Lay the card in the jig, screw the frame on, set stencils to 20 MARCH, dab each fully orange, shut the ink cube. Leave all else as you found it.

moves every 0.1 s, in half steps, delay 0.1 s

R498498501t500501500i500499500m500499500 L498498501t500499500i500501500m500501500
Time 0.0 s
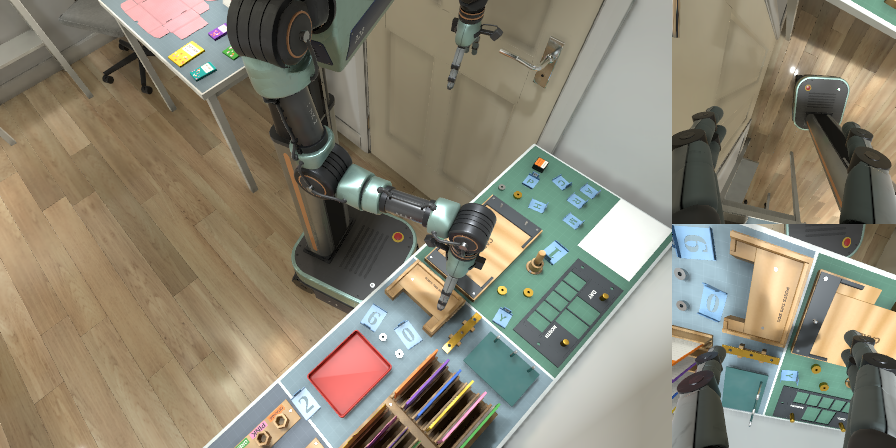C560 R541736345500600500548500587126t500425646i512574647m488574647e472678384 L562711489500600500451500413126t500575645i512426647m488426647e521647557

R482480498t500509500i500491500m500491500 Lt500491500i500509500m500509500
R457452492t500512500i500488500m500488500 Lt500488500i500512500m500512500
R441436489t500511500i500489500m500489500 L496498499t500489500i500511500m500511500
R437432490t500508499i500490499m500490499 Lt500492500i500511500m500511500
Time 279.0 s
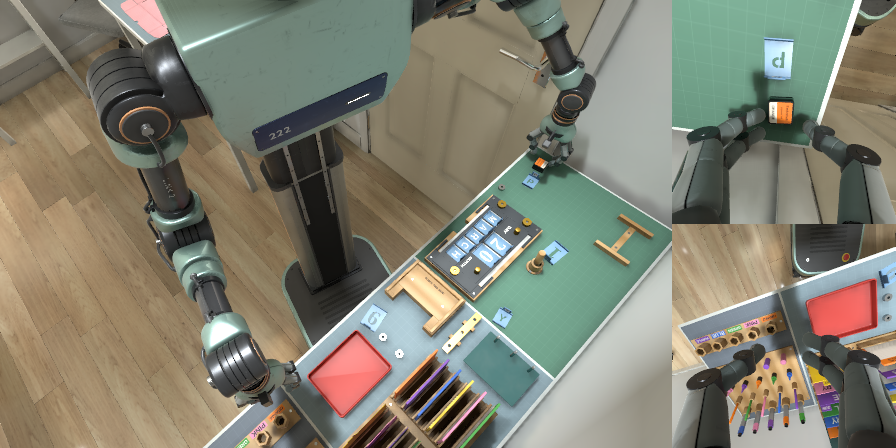C560 R445717283500600500589500545041t500470645i512528647m488528647e405676349 L620755444500600500425500566041t500530646i512472646m488471647e575634462

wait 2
L497510492499498498500
L497524486
L498526488
L498522494
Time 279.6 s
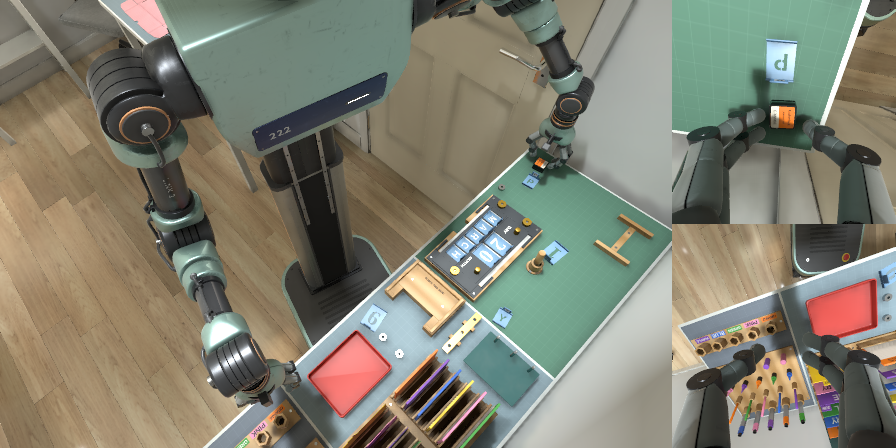C560 R444717283500600500589500545041t500470645i512528647m488528647e405676349 L620759442500600500424500565041t500530646i512472646m488471647e572640460

L497512499500498500500
hold
hold
hold
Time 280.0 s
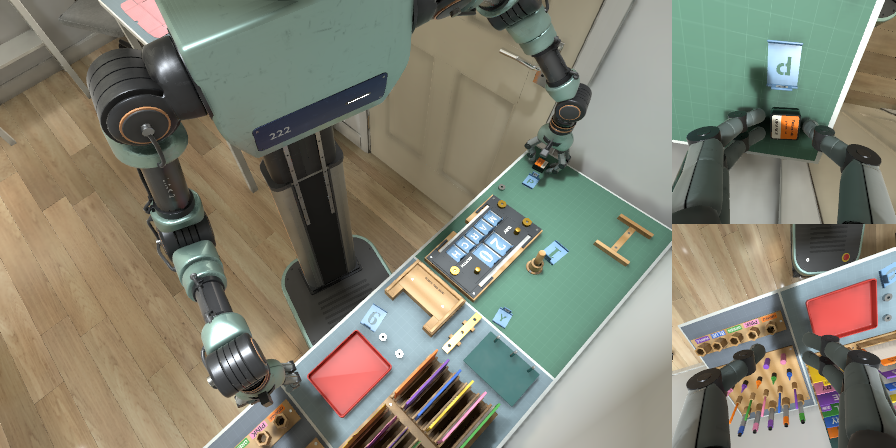C560 R445717283500600500589500545041t500470645i512528647m488528647e405676349 L620761441500600500424500564041t500530646i512472646m488471647e571642458

Lt500494499i500504500m500506499
hold
Lt500495500i500504501m500506500
Lt500496500i500504500m500505500
Lt500501500i500505500m500499500
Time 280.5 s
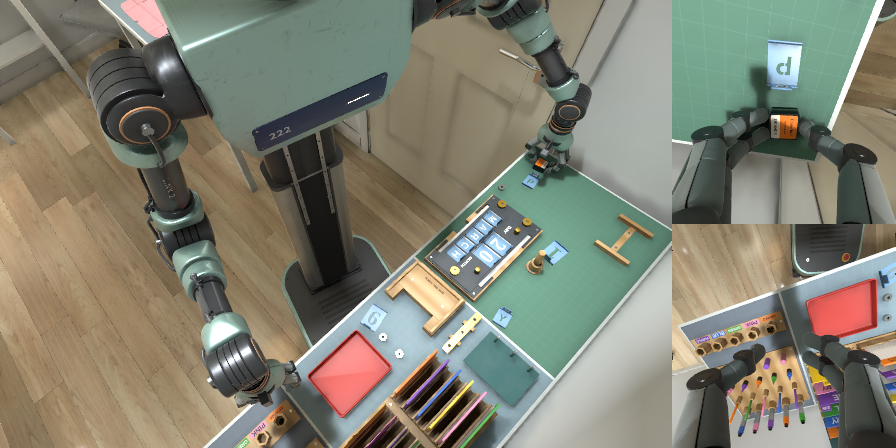C560 R445717283500600500589500545041t500470645i512528647m488528647e405676349 L620761441500600500424500564031t500525646i512476647m488477647e571642458

Li500506500m500499500
Lt500494499i500503499m500505499
Lt500482495i500509497m500513497
Lt500473489i500516493m500520493
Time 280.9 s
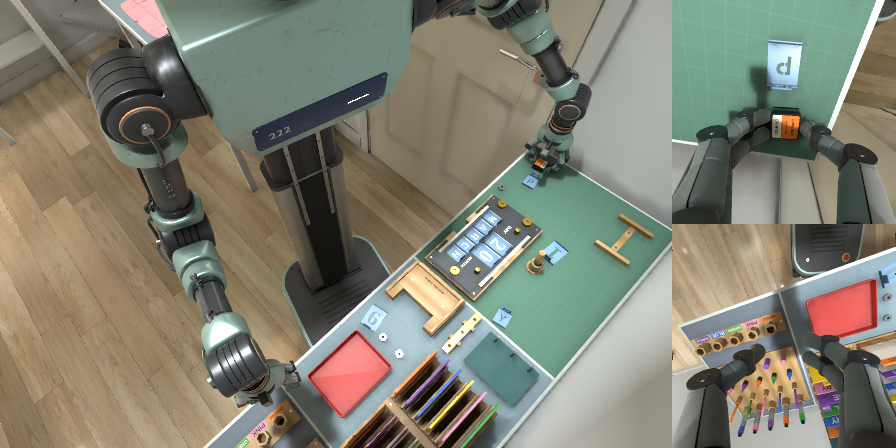C560 R445717283500600500589500545041t500470645i512528647m488528647e405676349 L620761441500600500424500564029t500524645i512478647m488478647e571642458

Lt500473488i500520492m500521492
R505498502502500495500 L498490501i500521492m500522492
R520496504506502487500 L498478501
R533496503510504480500 L492460488497502503500
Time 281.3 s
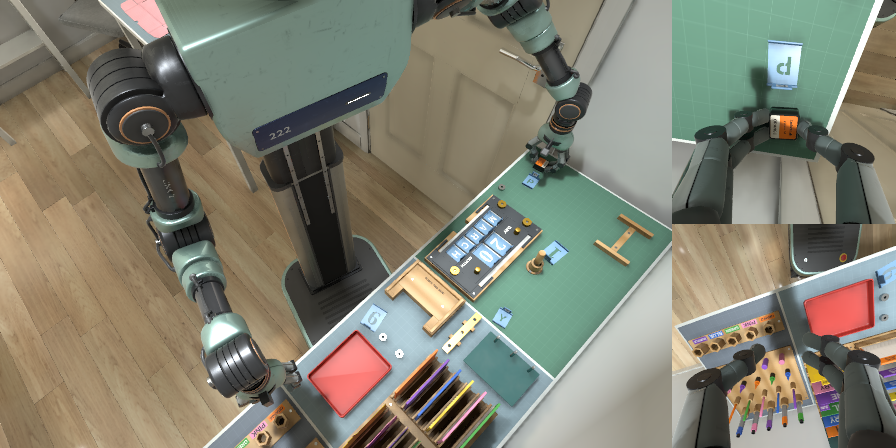C560 R447716283504600502590496544041t500470645i512528647m488528647e405676348 L620759441500600500424500564027t500522645i512478646m488478647e572640460

R542496504512504475500 L477444464493502511500
R546494505514506474500 L462446439491502518500
R549494506515506471500 L449458420489502523500
R551494506515506471500 L443466410486502526500
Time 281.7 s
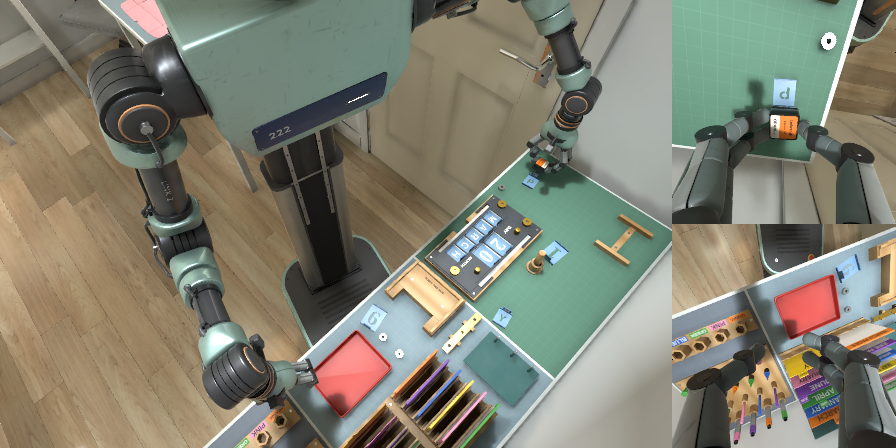C560 R458715284523597512588474539041t500470645i512528647m488528647e405676345 L613749429489599494425495566027t500522645i512478646m488478647e579629461

R549494506515504471500 L444468407486502528500
R549494508517504471500 L444468405486504528500
R549496506517506471500 L442470408484502527500
R549496506515506471500 L442470408484502527500
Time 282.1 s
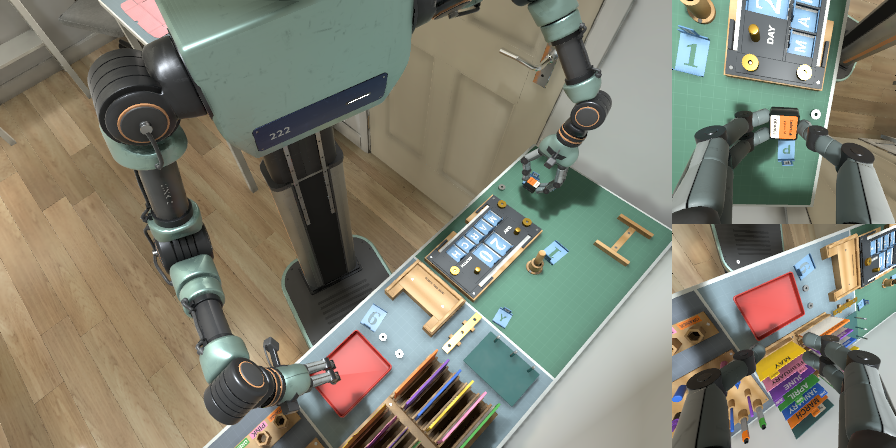C560 R470714286543587522582452531041t500471645i512528647m488528647e406675342 L600743409469594484428487568027t500522645i512478646m488478647e580631458

R549496508515504471500 L442470408484502527500
R549494508517504471500 L442470408484502527500
R549494508518504473500 L442472408486502526500
R549496506518504473500 L442472408486504526500
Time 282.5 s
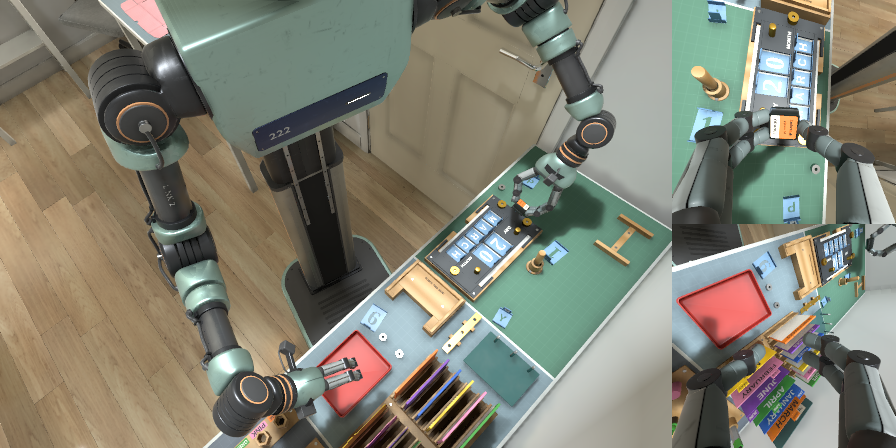C560 R481713288561573531571432521041t500470645i512528647m488528647e410676340 L588736388451583475432481571027t500522645i512478646m488478647e576642454

R549496506516504473500 L443472410484502527500
R551496508518504473500 L442472408484502527500
R552496509518504473500 L442470408484502527500
R549496508518502473500 L443472410484502527500
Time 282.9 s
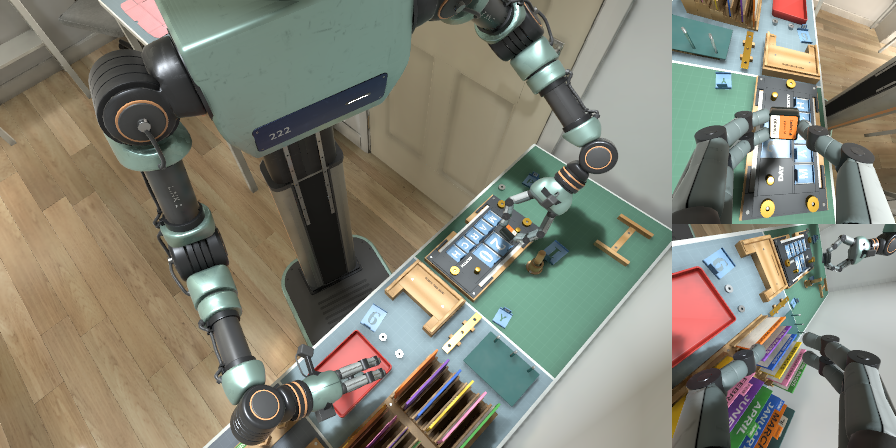C560 R493712289575555538556417509041t500470645i512528647m488528647e415676339 L576730368435568467438477575027t500522645i512478646m488478647e571655444

R549496508518502473500 L443472410484502527500
R549496508519502474500 L442472408486502526500
R551496508519502474500 L442472406485500524500
R549496506517502475500 L442472408483500525500
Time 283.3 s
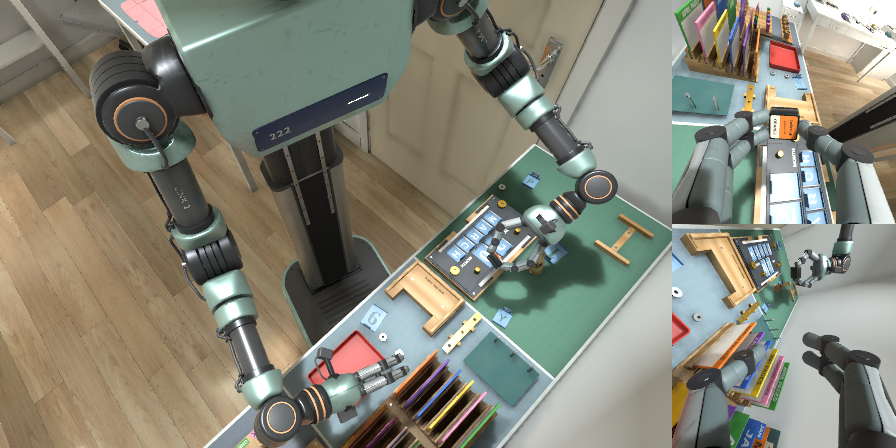C560 R505711291584533543538408496041t500470645i512528647m488528647e423675336 L563724347423550461444474578027t500522645i512478646m488478647e564665429

R545496508515502476500 L441472408484502527500
R541496507514502478500 L443472410485502524500
R537498508514502480500 L442472406483500525500
R532498506513500483500 L442472408483500525500
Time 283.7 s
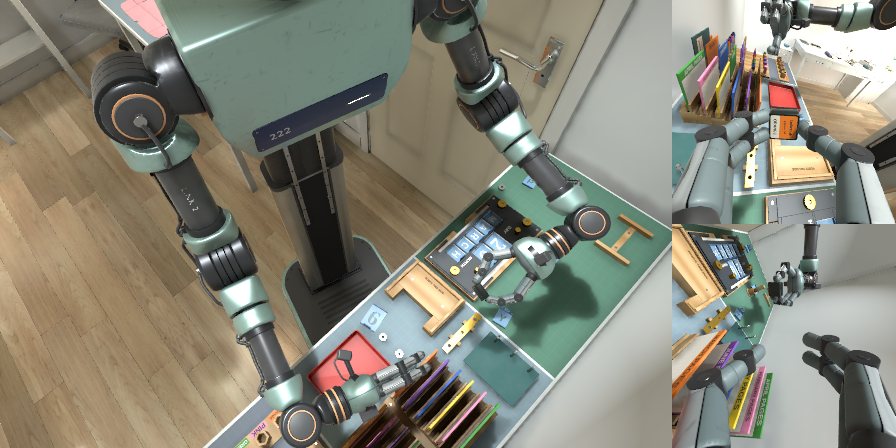C560 R515710292589514544523404485041t500470645i512528647m488528647e430673333 L551718327415530457450473582027t500522645i512478646m488478647e556671411

R529498505510500486500 L440472407484500527500
R525496504508500487500 L444474413485500524500
R521496505507500489500 L450476422486500520500
R512496504504500494500 L459478436489500517500
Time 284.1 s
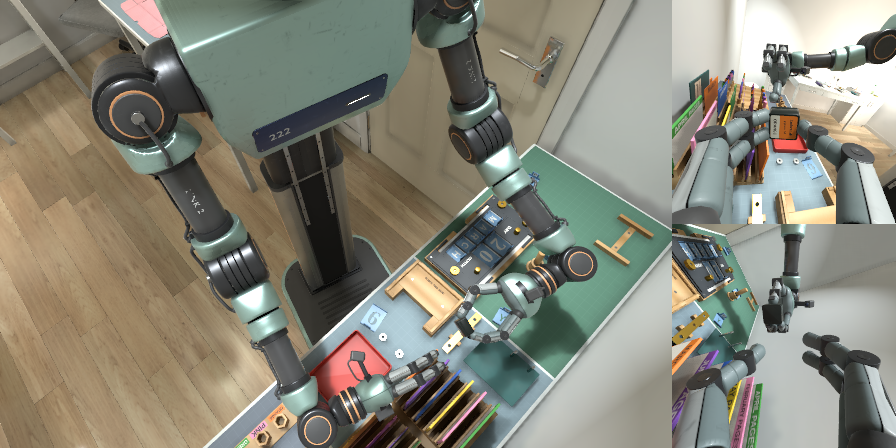C560 R521710293589502545513403478041t500470645i512528647m488528647e436671328 L539712308411509455455474585027t500522645i512478646m488478647e551672393

R504498505503500497500 L466482451492500513500
L477488470494500508500
L490494489
hold
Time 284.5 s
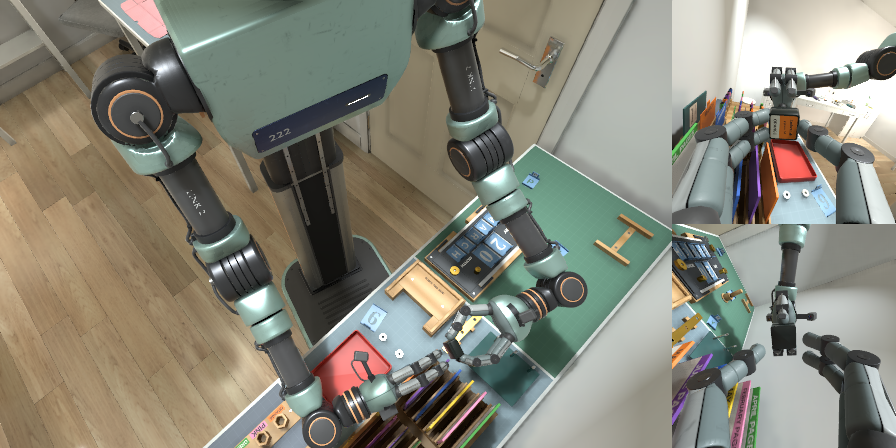C560 R521710293589500545511403477041t500470645i512528647m488528647e436670328 L534710300410500456457475587027t500522645i512478646m488478647e549670384

hold
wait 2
Lt500475489m500523491
hold
hold
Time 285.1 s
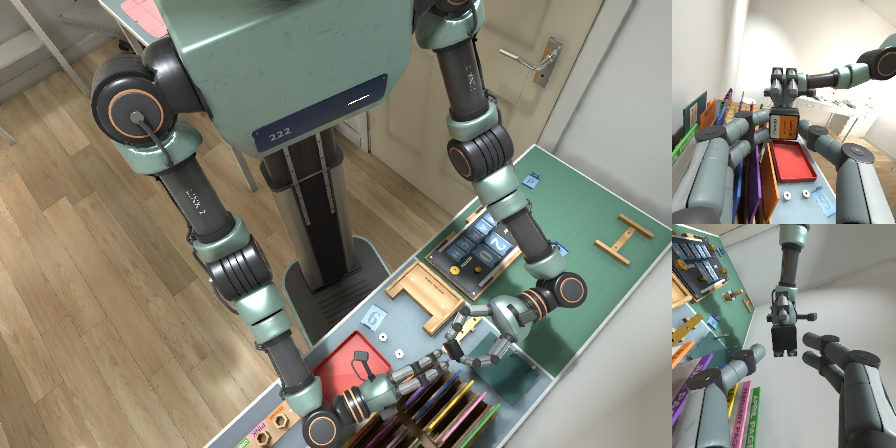C560 R521710293589500545512403477041t500470645i512528647m488528647e436670328 L534710300410500455457475587027t500522645i512478646m488478646e549670384

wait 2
R517498511501502497500
R532498519502504493500
R534498520502502493500
R527500516501502496500
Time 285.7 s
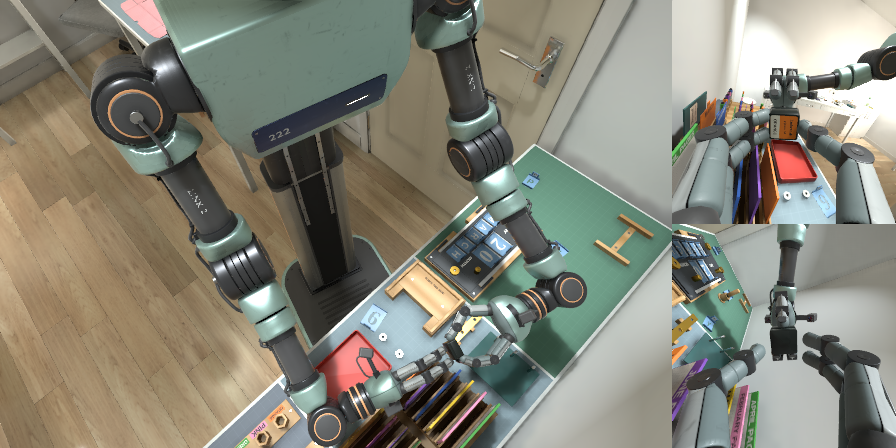C560 R526710295590497544508403476041t500470645i512528647m488528647e440670328 L534710300411500455457475587027t500522645i512478646m488478646e549670384

R515498512
hold
hold
hold
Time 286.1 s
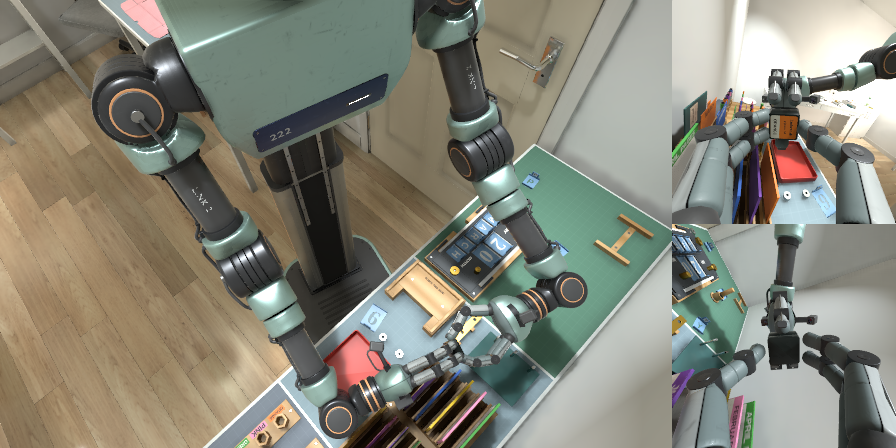C560 R529710297590495543507403475041t500470645i512528647m488528647e441670329 L534710300410500455457475587027t500522645i512478646m488478646e549670384

hold
Rt500504500i500496500m500496500
Rt500505500i500495500m500495500
Rt500505500i500495500m500495500
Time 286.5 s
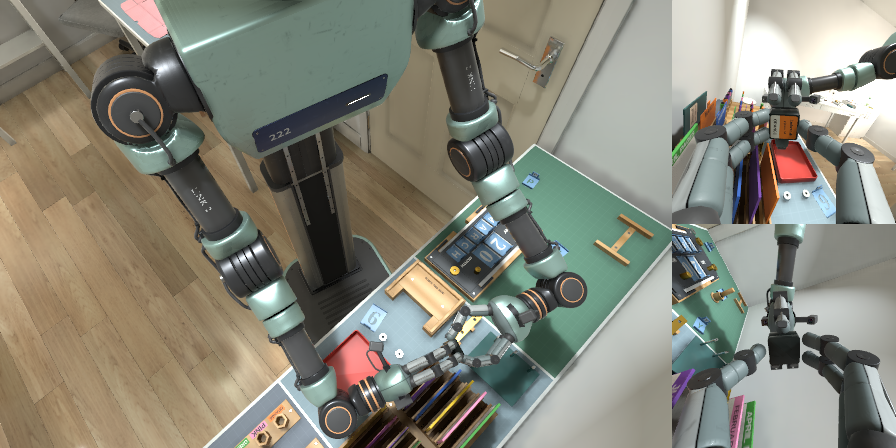C560 R529710297590495543507403475035t500473645i512526647m488526647e441670329 L534710300410500455457475587027t500522645i512478646m488478646e549670384

Rt500505500i500495500m500495500
Rt500505500i500495500m500495500
Rt500505499i500496499m500496499
Rt500516494i500488496m500488496
Rt500526488i500480492m500480492
Rt500529486i500478491m500478491
Rt500529486i500477491m500477491
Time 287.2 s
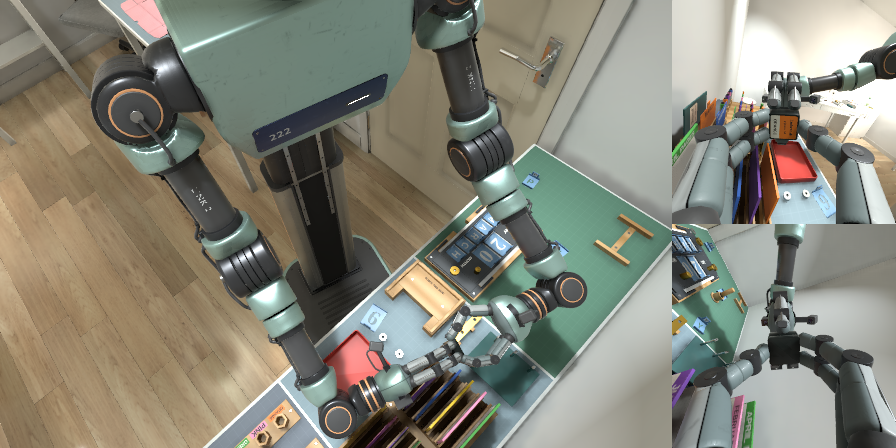C560 R529710297590495543507403475027t500478645i512522646m488522646e441670329 L534710300410500455457475587027t500522645i512478646m488478646e549670384

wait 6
L501498504t500473488i500522492m500525490
L504498505i500523492
L506498504i500523491
R496496501499500498500 L506498506t500472487
L509498507
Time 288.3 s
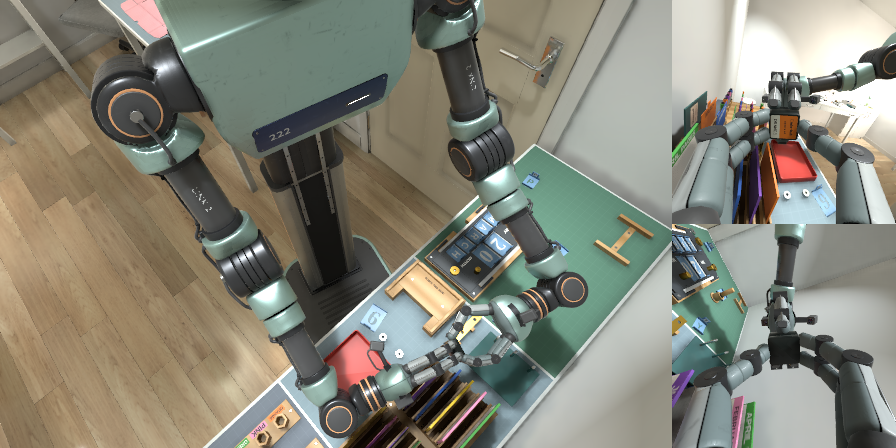C560 R529710297590495543507403475027t500478645i512522646m488522646e441670329 L535710300410500456457475587027t500522645i512478646m488478646e550670384

L512498509
L508498506
L508498506
L509498507
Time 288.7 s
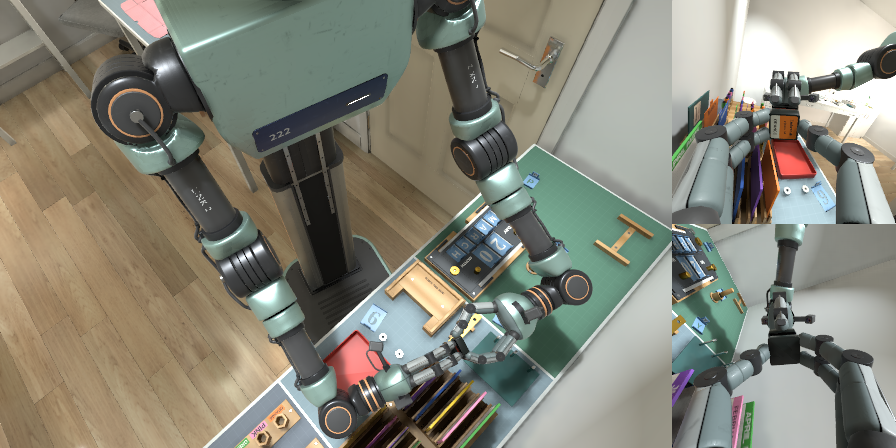C560 R529710297590495543506403475027t500478645i512522646m488522646e441670329 L538710301411500455457475587027t500522645i512478646m488478646e551669384

L510498509
L509496507
L508496506
L504498505
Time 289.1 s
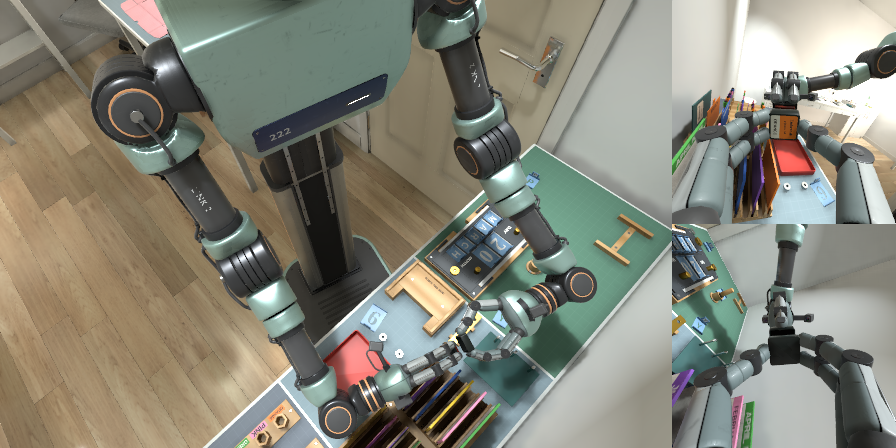C560 R529710297590495543506403475027t500478645i512522646m488522646e441670329 L540710303411500455457475587027t500522645i512478646m488478646e553669385

hold
hold
L527516516491502475500
L555536530483504446500
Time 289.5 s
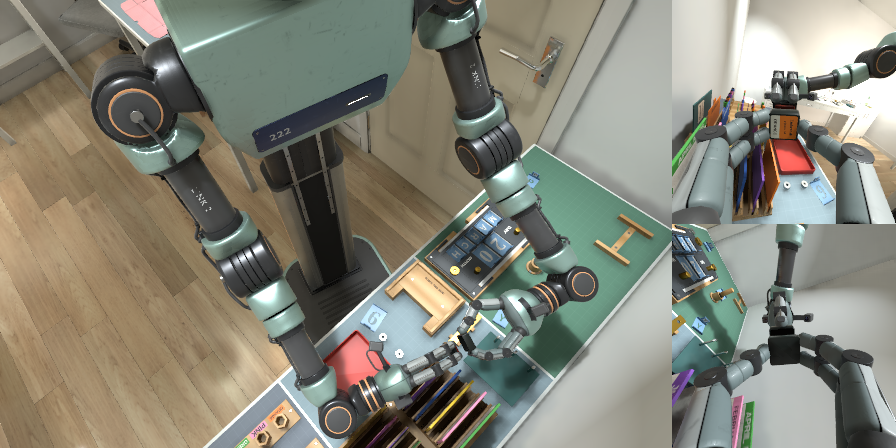C560 R529710297590495543506403475027t500478645i512522646m488522646e441670329 L542712304410506456456480587027t500522645i512478646m488478646e554668386

L573546538479508433500
L578552543477514428500
L580554542478522425500
L578554541481526426500
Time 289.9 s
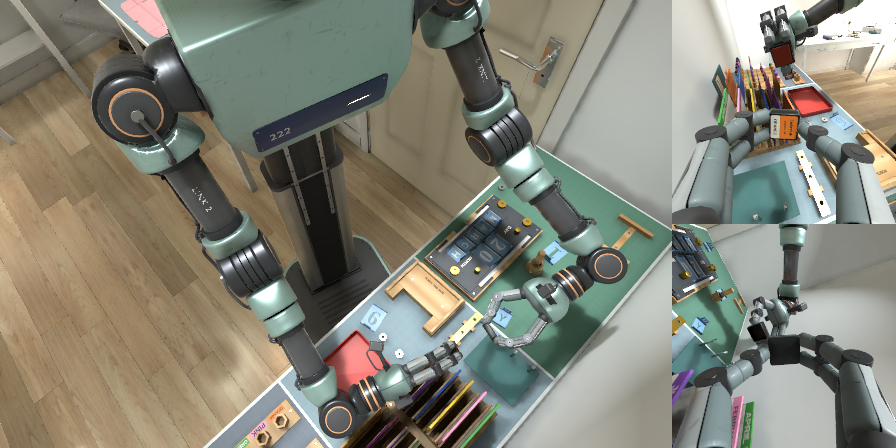C560 R529710297590495543506403475027t500478645i512522646m488522646e441670329 L560724312419544461465517592027t500522645i512478646m488478646e560668393

L577552539482530430500
L575552539486536431500
L578554541490540429500
L576556541493544432500
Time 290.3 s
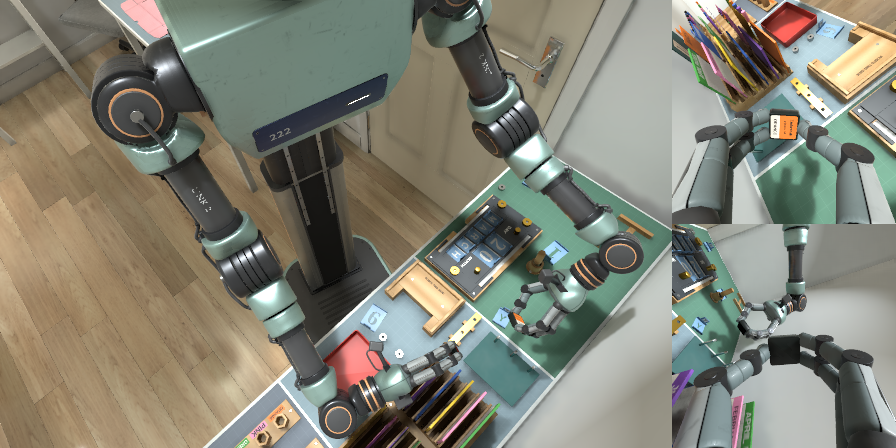C560 R529710297590495543506403475027t500478645i512522646m488522646e441670329 L578737321443578472504536593027t500522645i512478646m488478646e563667397

L573556540499548437500
L575556539504552437500
L572554536507552442500
L568554536511550447500
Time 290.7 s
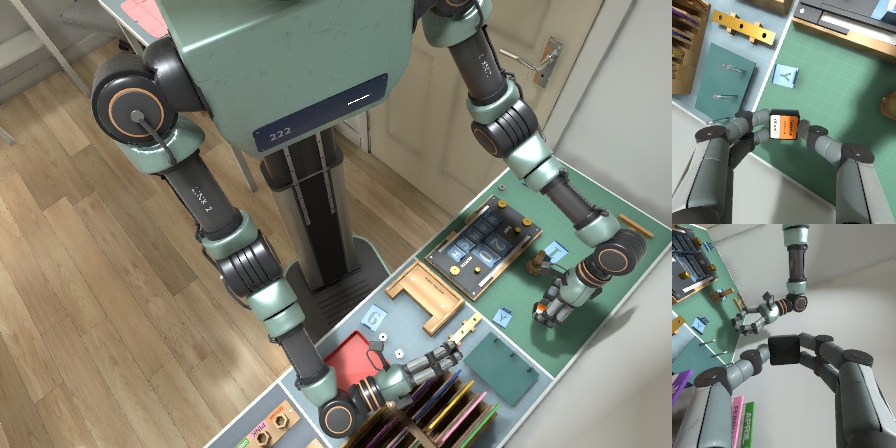C560 R529710297590495543506403475027t500478645i512522646m488522646e441670329 L595750330476596489552523583027t500522645i512478646m488478646e562668395

L557550529512542456500
L540546522512532466500
L522540514508518480500
L506532506
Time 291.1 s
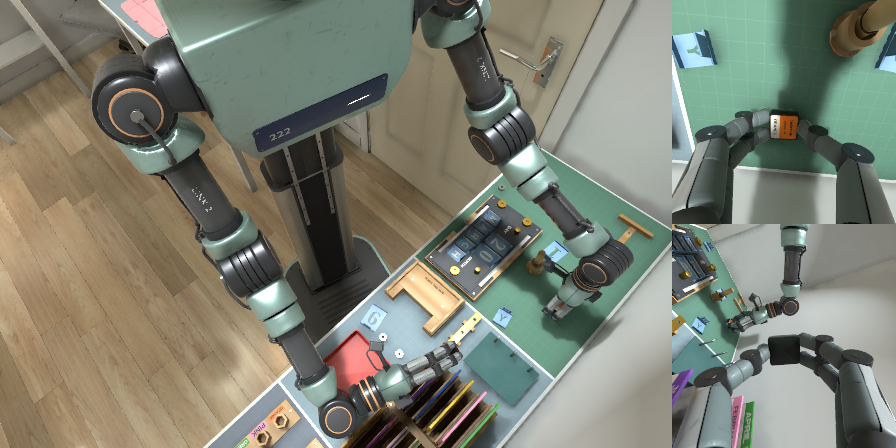C560 R529710297590495543506403475027t500478645i512522646m488522646e441670329 L605761335499600500574501568027t500522645i512478646m488478646e560667391

L498518501
hold
hold
L496500501500500500500
